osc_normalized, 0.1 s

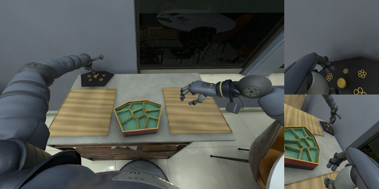R 453 -128 1022, 6 18 -98, 43 88 19, 23, tips 15 28 124, 24 66 126, 7 66 125, -10 41 66, -21 39 60. L 701 563 881, 7 7 -100, -73 -68 -10, 43, tips 15 -18 125, 24 -76 125, 7 -76 125, -10 -40 66, -21 -40 59. Base. Head 13 51. Camera 125 17 1418, 62 14 -77, 22 -97 0

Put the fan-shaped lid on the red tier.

[0.000, 0.000, 0.000, 0.000, 0.000, 0.000, 0.51, 0.000, 0.000, 0.000, 0.000, 0.000, 0.000, 0.000, 0.000, 0.000, 0.000, 0.000, 0.000, 0.000, 0.000, 0.000, 0.000, 0.006, -0.032, 0.000, 0.000, 0.000, 0.09, 0.000, 0.000, 0.000, 0.000, 0.000, 0.000, 0.000, 0.000, 0.000, 0.000, 0.000, 0.000, 0.000, 0.000, 0.000, 0.000, 0.000, 0.000, 0.000, 0.000]
